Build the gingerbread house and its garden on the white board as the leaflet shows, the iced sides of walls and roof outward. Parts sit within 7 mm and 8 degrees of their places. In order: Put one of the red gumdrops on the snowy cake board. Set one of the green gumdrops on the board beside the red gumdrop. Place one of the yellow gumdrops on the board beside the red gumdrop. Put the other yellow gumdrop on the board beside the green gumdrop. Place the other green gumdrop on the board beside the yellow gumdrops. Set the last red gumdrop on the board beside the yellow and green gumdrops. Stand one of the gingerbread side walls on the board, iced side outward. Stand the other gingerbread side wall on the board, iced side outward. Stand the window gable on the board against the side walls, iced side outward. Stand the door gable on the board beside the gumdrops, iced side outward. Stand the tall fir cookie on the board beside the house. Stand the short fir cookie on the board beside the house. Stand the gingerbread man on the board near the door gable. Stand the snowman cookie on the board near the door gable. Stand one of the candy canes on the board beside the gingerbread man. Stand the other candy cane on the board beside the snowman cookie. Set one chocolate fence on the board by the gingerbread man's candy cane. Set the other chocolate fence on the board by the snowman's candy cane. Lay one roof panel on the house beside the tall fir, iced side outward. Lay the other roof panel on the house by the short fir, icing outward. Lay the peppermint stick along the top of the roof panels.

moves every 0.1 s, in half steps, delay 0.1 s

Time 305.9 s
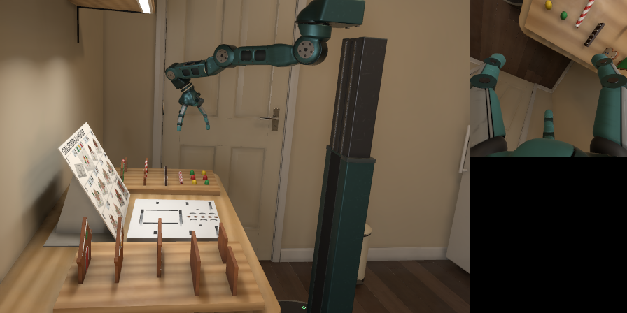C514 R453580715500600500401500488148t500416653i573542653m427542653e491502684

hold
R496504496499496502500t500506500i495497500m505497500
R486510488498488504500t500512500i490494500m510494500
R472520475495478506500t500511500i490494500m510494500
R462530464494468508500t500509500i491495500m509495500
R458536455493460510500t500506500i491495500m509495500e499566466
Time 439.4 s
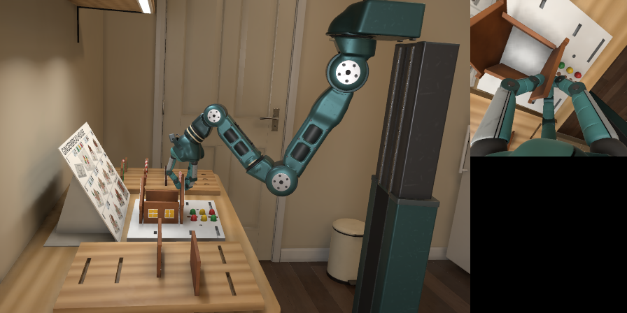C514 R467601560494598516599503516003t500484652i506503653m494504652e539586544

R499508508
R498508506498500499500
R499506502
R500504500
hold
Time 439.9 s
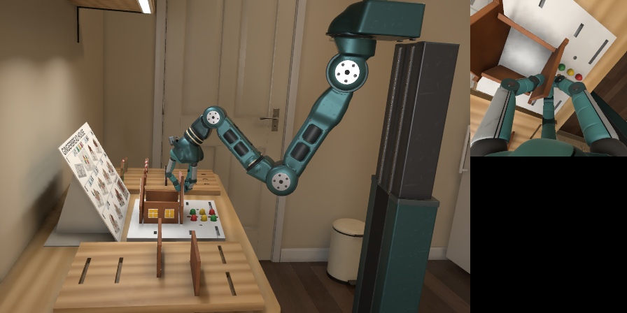C514 R467603561494599514599503516003t500484652i506503653m494504652e540586545

hold
Rt500512495i484491490m513493492
Rt500505498i493496496m506497497
Rt500499500i501500500m499500500
hold
Rt500499499i501501499m499501499
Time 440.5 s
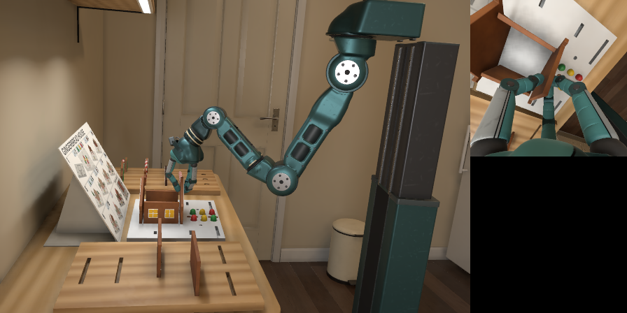C514 R467603561494599514599503516007t500482653i507504654m492504652e540586545

Rt500499499i502501499m498501499
Rt500496500i504502500m496502500
Rt500491500i514508499m490506501
Rt500493500i512507500m490506501
Rt500498500i508504500
Rt500502500
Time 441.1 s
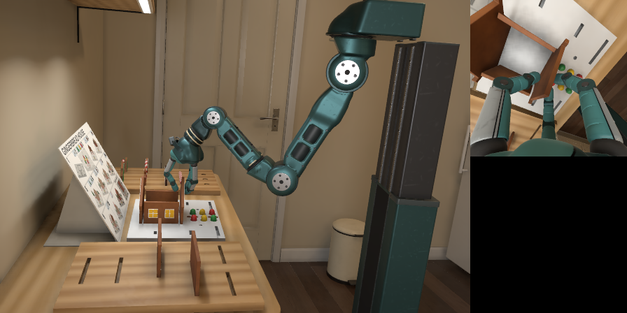C514 R467603561494599514599503516028t500473653i519511653m483510652e540586545

Rt500504500
hold
hold
hold
hold
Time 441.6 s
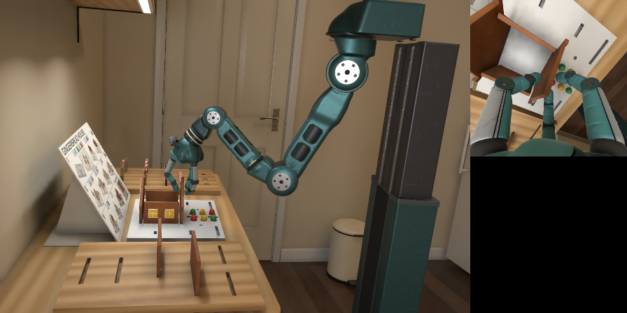C514 R467603561494599514599503516028t500477652i520511653m481511652e540586545

R501484496
R502468494t500498500i502501500m498501500
R502456494t500497500m497502500
R500452494
R498452493500498500500
